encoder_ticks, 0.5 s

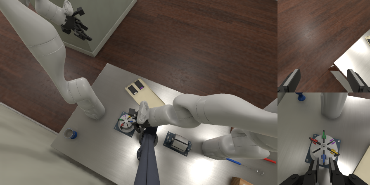R joints 108 21 26 141 48 -20 -40, 51 85 965, -6 54 -84, 99 12 0, 20. L joints -38 19 17 112 -43 67 126, 412 489 1067, 37 -44 -82, -74 -67 2, 85. Camera -102 19 1644, 40 13 -91, 31 -95 0
3271,2287,2339,3656,2594,1820,1595,20,1612,2267,2239,3320,1554,2811,3482,85

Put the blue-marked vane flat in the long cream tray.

3285,2347,2366,3665,2541,1753,1644,20,1612,2267,2239,3320,1554,2811,3482,85
